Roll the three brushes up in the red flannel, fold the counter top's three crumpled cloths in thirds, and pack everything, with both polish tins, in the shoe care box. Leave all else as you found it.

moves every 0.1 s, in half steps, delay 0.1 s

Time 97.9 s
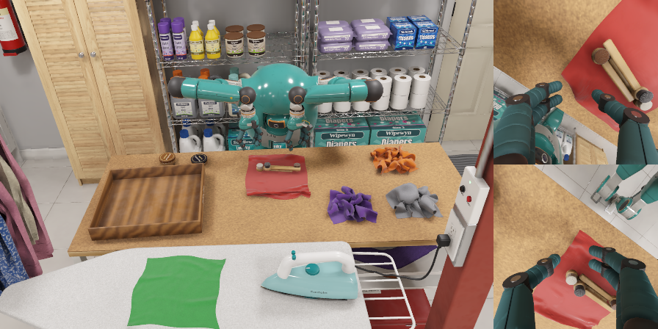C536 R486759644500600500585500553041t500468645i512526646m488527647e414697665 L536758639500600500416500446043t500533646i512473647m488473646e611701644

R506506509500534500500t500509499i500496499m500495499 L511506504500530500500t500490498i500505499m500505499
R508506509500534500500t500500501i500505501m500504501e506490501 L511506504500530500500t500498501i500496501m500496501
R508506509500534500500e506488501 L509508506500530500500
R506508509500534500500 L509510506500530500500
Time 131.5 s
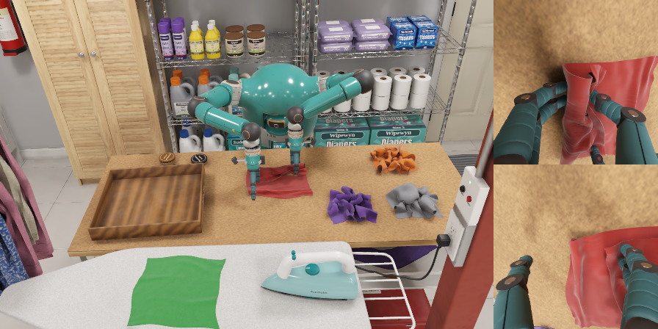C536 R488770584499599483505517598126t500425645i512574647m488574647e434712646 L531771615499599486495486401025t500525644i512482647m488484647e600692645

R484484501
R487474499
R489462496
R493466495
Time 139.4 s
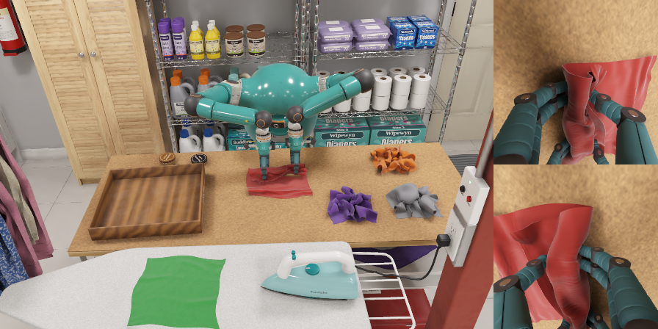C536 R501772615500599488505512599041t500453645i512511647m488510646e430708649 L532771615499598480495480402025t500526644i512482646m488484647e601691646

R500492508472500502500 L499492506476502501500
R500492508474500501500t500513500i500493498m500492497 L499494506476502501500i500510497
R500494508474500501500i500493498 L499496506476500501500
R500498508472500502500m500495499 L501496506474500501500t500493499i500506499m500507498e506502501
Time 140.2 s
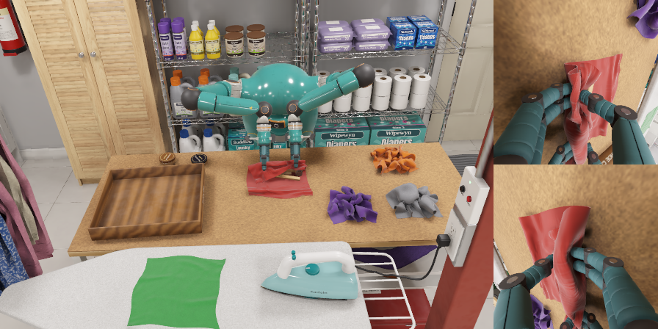C536 R501770618497584446505554584019t500465645i512500644m488502644e429704651 L532768616497582443495443418001t500513643i512494644m488495644e600687648

R502498508470500502500 L500498508470500502500t500494499i500505499m500505499
R502498510470500502500t500503500i500497500m500497500 L500498508472500502500t500494498i500505499m500506499
R502500510470500502500m500497500 L502502508472500502500i500506498m500506498
R500502508470500502500t500502500i500497500e526504486 L502502508469500500500t500492497m500507498e459506488
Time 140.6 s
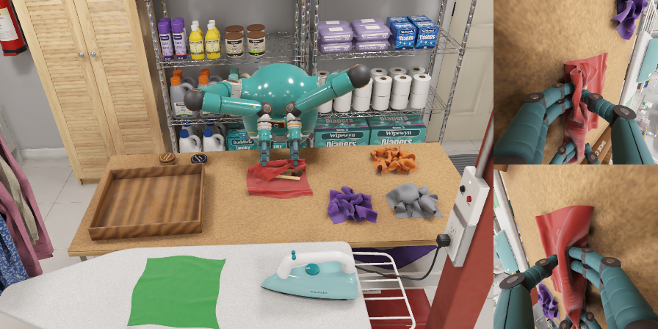C536 R501769620496568427503573568012t500469644i512497645m488498645e433705648 L532768618496565424496424435001t500513644i512495645m488496645e595688646

R500502508472500502500t500502500m500497500 L500502508471500500500i500507498e451504490
R501500506480500500500t500502500 L499500506482500502500e468506492
Rt500503500 L500500502492500502500
R500500500 Lt500491496m500507497
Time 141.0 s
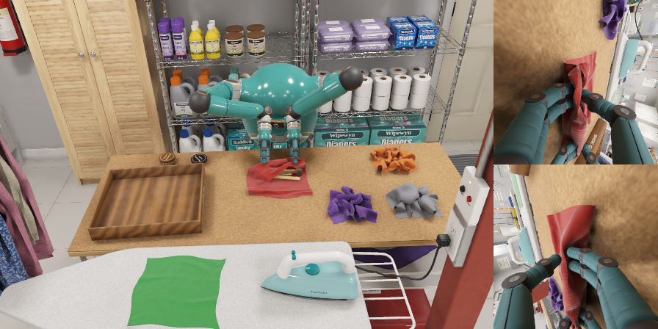C536 R501769620496559419503581558008t500471644i512495644m488496645e437706646 L532768619495556417497417444001t500514644i512496645m488496645e589689644

Rt500502500 Lt500490496i500507497
hold
Rt500501500
Rt500501500
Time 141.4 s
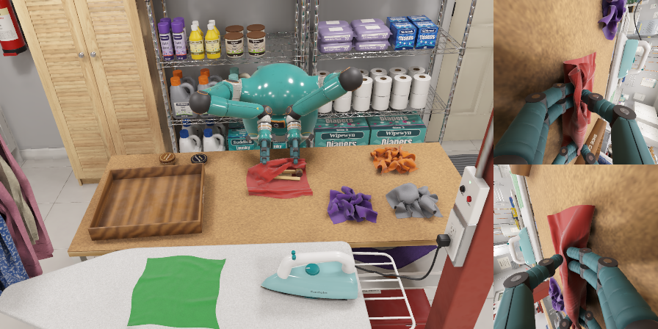C536 R501769620496559419503581559006t500472644i512495644m488496645e437706646 L532768619495556417497417444001t500514644i512496645m488497645e589689644

hold
Rt500501500
hold
hold
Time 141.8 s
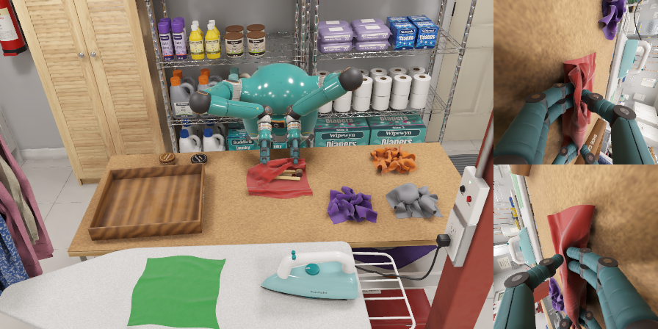C536 R501769620496559419503581559005t500473644i512495644m488496645e437706646 L532768619495556417497417444001t500514644i512496645m488497645e589689644

hold
hold
hold
hold
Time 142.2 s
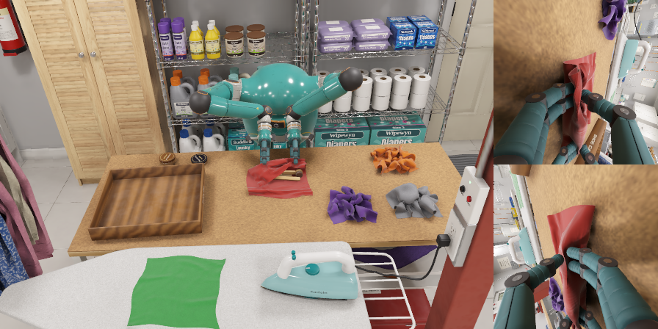C536 R501769620496559419503581559005t500474644i512495644m488496645e437706646 L532768619495556417497417444001t500514644i512496645m488497645e589689644

hold
hold
hold
L500498500502500500500
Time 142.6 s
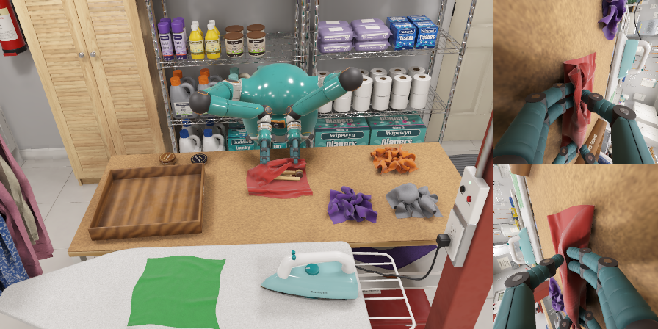C536 R501769620496559419503581559005t500474644i512495644m488496645e437706646 L532768619496556417497417444001t500514644i512496645m488497645e589689644

L501488494512498500500
L501480485520498498500e550492512
L500478482524500499500e557502510
L502484479524500499500e549504508
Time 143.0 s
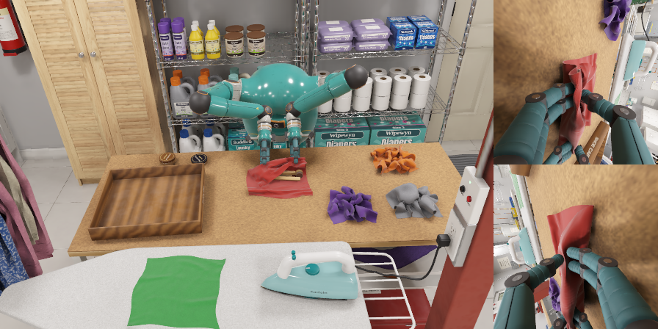C536 R501769620496559419503581559005t500474644i512495644m488496645e437707646 L532765616497566425497425434001t500514644i512496645m488496645e597688646

L499492478522500499500
L499498478520502500500
L501498475518500500500
L501498473518500500500
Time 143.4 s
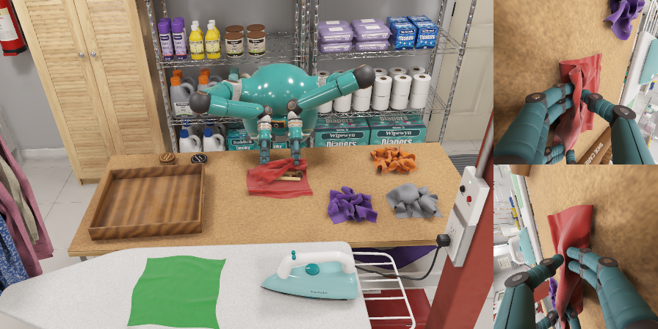C536 R501769620496559419503581559005t500474644i512495644m488496645e437706646 L532764611497578438496438422001t500514644i512495645m488496645e603689647

L500500471518500498500
L501498473516500499500i500507497
L499496484510500500500t500493498i500503498m500503498
L500496492t500499500i500495500m500495500
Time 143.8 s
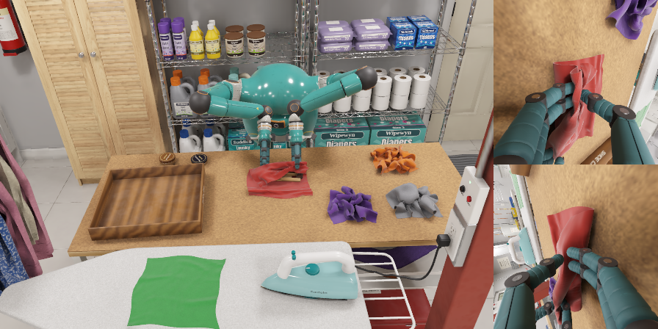C536 R501769620496559419503581559005t500474644i512495644m488496645e437706646 L532763607497584446496446416001t500513644i512495645m488496645e604690647

L500496498t500506501i500487501m500486501e499492504
Rt500501500m500499500 L500494500t500504501i500490501m500489501
Rt500503499i500499499m500498499 L500494500t500511501i500485501m500484501
Rt500503501i500505502m500504502 L500494498t500504501i500494501m500494501
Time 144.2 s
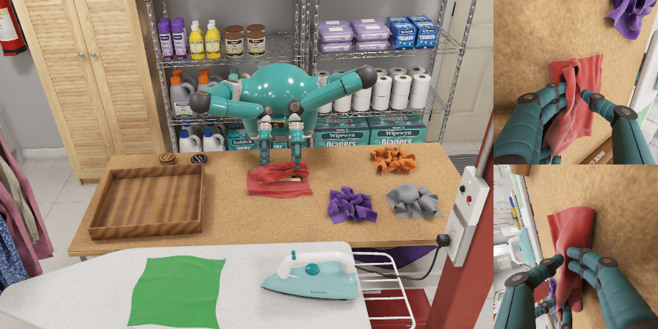C536 R501769620496559419503581559004t500474644i512495644m488495644e437706646 L532762606497584446496446416017t500518645i512484646m488484646e604689648

L500494498t500510500i500490500m500490500
Rt500502501 L500494498t500504500i500496500m500496500
Rt500504501 L500494498t500510500i500490500m500490500
Rt500504500 L500494500m500493500
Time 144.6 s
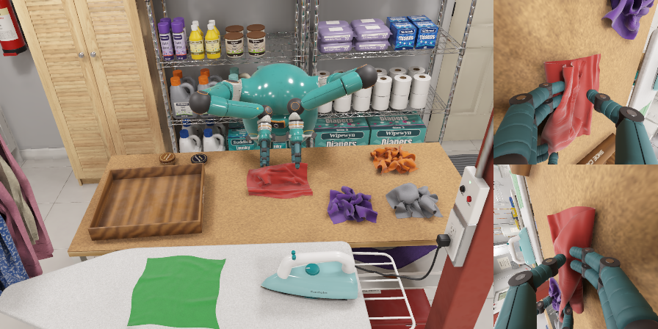C536 R501769620496559419503581559004t500478645i512500646m488499646e437706646 L532761606497584446496446416037t500528645i512474647m488474647e604688648

Rt500504500i500504500m500505500 L503490505
Rt500505500
Rt500505500
Rt500505500 L500500500
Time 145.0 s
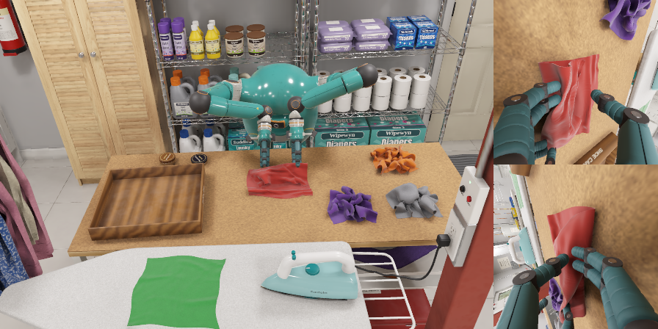C536 R501769620496559419503581559003t500484645i512503646m488504646e437706646 L532760607497584446496445416045t500532645i512470647m488470647e605688649

Rt500505500
Rt500505500
Rt500505500
Rt500505500
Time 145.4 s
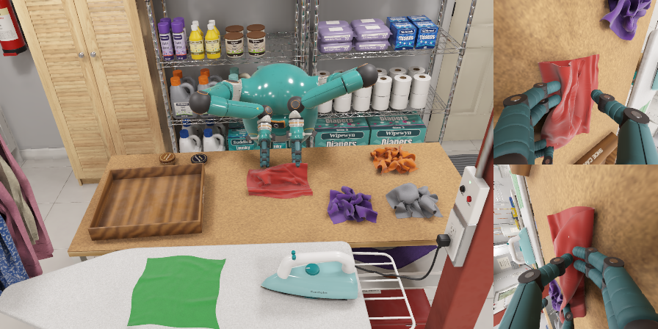C536 R501769620496559419503581559000t500489645i512504646m488504646e437706646 L532760607497584446496445416045t500532645i512469647m488470647e605688649

Rt500500501i500507500m500506500 Lt500502500i500498500m500497500
R500498502t500490500i500515500m500515500 L500496500t500511500i500489500m500489500
R499494506t500481500i500522500m500522500 L500492500502502500500t500512500i500488500m500488500
R500492508502500500500t500475500i500527501m500527501e499486504 L502488500m500490500
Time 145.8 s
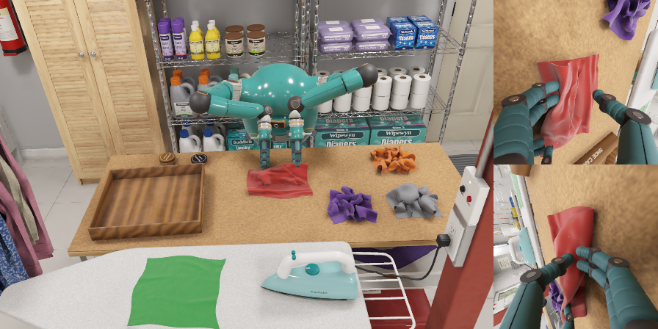C536 R501768621496559419503581559023t500479646i512519646m488519646e437706646 L532758607497584446495446416063t500541646i512460647m488461647e605688649

R504494507502498500500t500473500i500525501m500524501e506474507 L502488500
R523500514502492500500t500472500i500529500m500529500e544424517 L500488500502500500500
R530504518504490499500t500474499i500527499m500527499e584370540 L500488500502502502500
R509496512502498502500i500521499e597344572 L502488500502502502500e508504500
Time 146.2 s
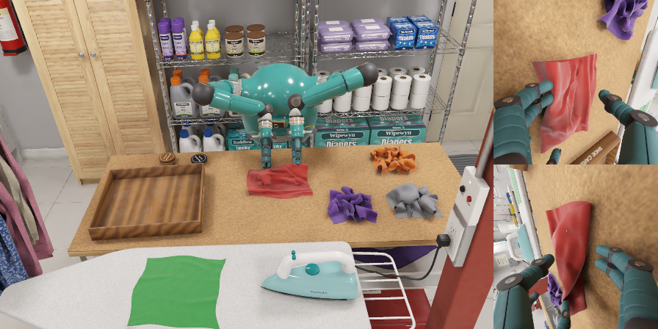C536 R505767623500560420500580560079t500447646i512543647m488543647e446690651 L532756607496585447495447415069t500544645i512458647m488457647e606687650

R478488503502508502500i500521499m500521499e584362591 L502488502502502500500e508508498
R472486502504510501500i500521498m500520498e538420566 L502484500504502499500e510508498
R484492503t500499500i500518497m500518497 L500478498506504501500e510506500
R496500503i500513497 L500488498
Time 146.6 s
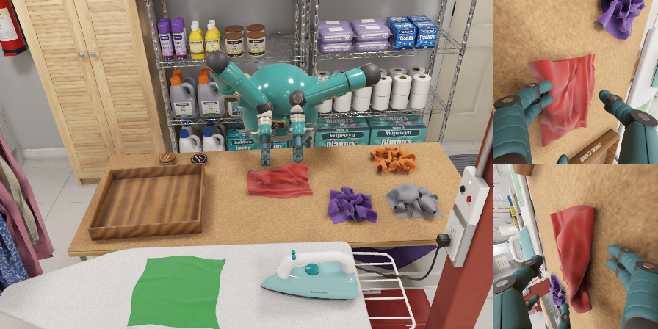C536 R501764624496560420503580560100t500441645i512558646m488558646e457671664 L533752607495587450493450414069t500544645i512458647m488457647e608688650

Ri500511498m500511498
hold
R499506504502500500500
R499504504504502499500m500508498 L500498498500502498500
